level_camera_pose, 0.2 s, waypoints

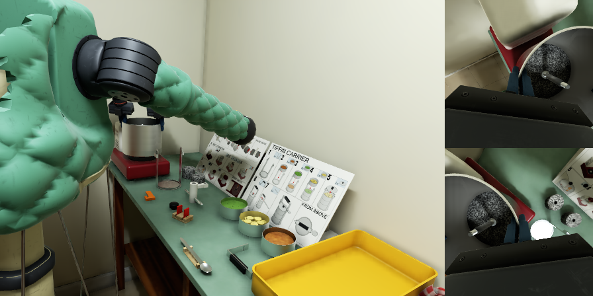R -284 354 1554, 4 95 30, 99 0 -12, 4. L -475 356 1575, 3 95 31, 100 0 -10, 4. Base. Camera 1442, 2 27 96, 100 -7 0
R429589638504595530599500488004 L381589644503595531600500490004 B500500500

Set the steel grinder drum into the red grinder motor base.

R429590639504595531599500489000 L381591645504595531599500490000
